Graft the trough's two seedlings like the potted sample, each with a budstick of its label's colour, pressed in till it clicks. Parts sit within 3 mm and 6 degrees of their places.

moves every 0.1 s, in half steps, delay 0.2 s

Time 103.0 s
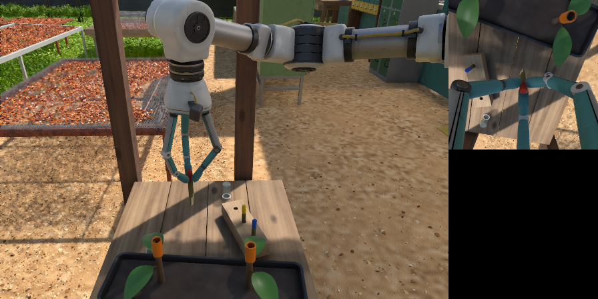C528 R481592391497600500402497519005t500491698i507505698m492505698e547540450

R445466388501458504500
R455484409501468504500
R468498435501476504500
R483506462
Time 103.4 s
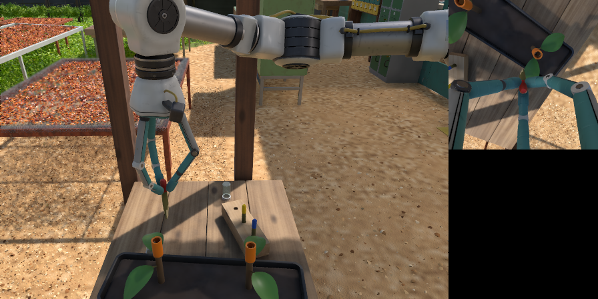C528 R472586373496600500400496496005t500491698i507505698m492504698e540533431

hold
hold
R502498498
hold
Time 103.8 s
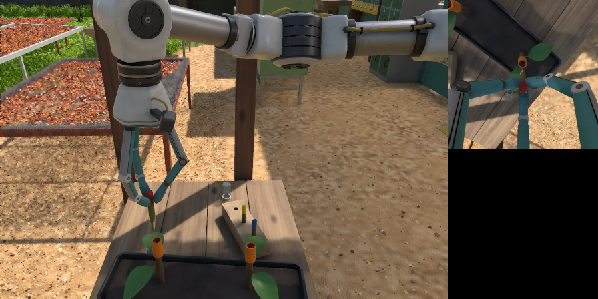C528 R469587369496600500401496490005t500491698i507505698m492504698e539533427

hold
R503498495
R507500493
R508502488500500498500
R508504488
R506506491
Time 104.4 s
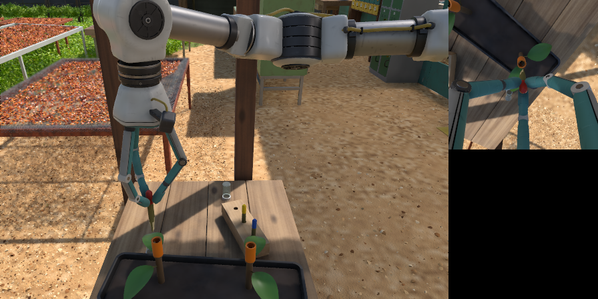C528 R470587368495600500401495490005t500491698i507505698m492504698e539533427

R505508493
R505510495500498500500
R505510495
R503512495
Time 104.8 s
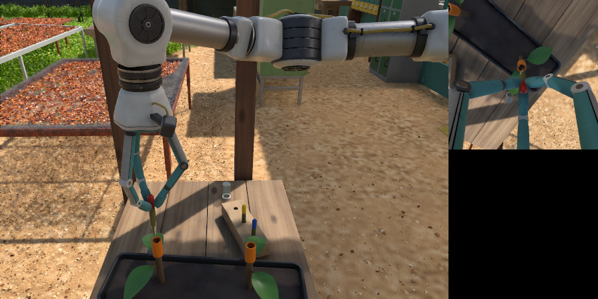C528 R470589367496600499401496490005t500491698i507505698m492504698e539534426

R504512497
R502512498
R504512499
R504512499
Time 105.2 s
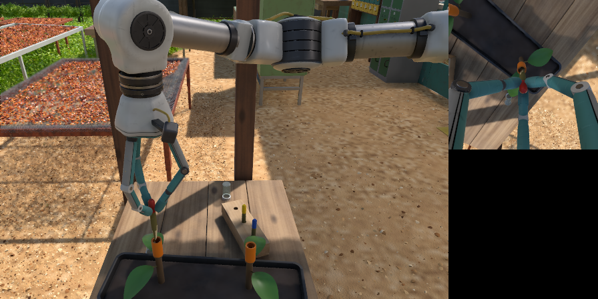C528 R470591367496600499401496489005t500491698i507505698m492504698e539535426

R504512499
R502510498
R502510498
R504508497
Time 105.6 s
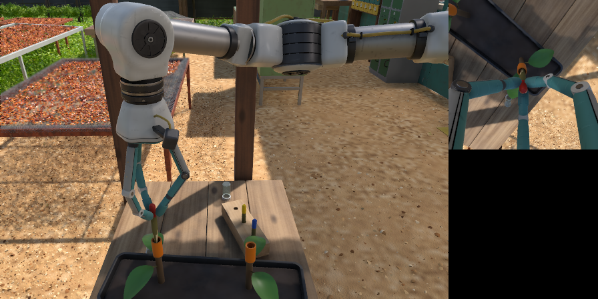C528 R471593367496600499401496489005t500491698i507505698m492504698e539536426

hold
hold
hold
R502500498
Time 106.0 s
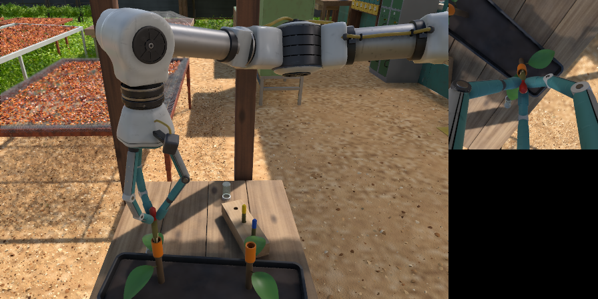C528 R471595367496600499401496489005t500491698i507505698m492504698e539537426

hold
R502500498
R502506498
R502514498
R502522500
R502526500
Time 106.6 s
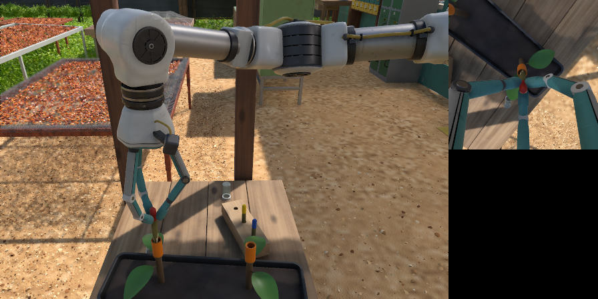C528 R471595367496600499401496489005t500491698i507505698m493504698e539537426

R502528500
R504528499
R504528499
hold
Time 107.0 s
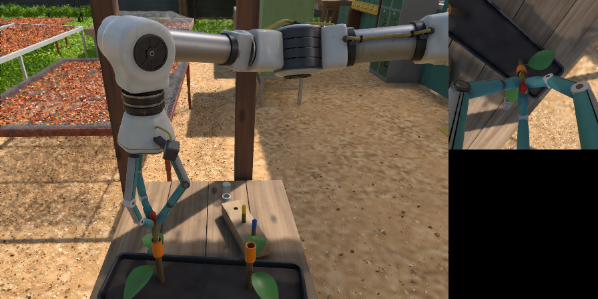C528 R471597367496600499401496489005t500491698i507505698m493504698e539538426

hold
R502514500
R502508500
R502500500
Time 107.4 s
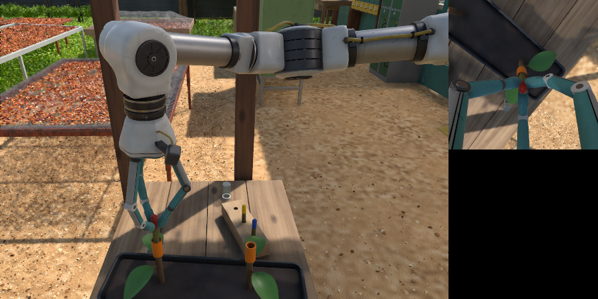C528 R471599367496600499401496489005t500490698i507504698m493504698e539539426

R502500500
hold
hold
R502498502
